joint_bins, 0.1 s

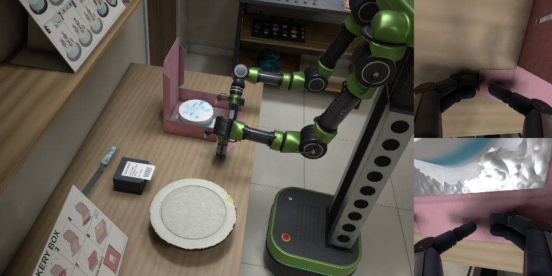R joints -8 12 82 51 -87 98, 532 -41 5, 0 20 -98, 2 -98 -20, 19, tips 0 -19 129, 12 18 131, -12 18 131. L joints 3 10 86 45 -95 93, 530 159 0, 1 -8 -100, 3 -100 8, 17, tips 0 17 128, 12 -17 130, -12 -18 130. Torso joints 638. Base. Camera 360 1401 1221, 14 -72 -68, -97 -24 5

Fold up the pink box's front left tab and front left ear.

128 128 128 128 128 128 51 128 128 128 128 128 128 128 128 128 128 128 127 130 129 128 40 128 128 128 128 128 128 128 128 128 128 128 128 128
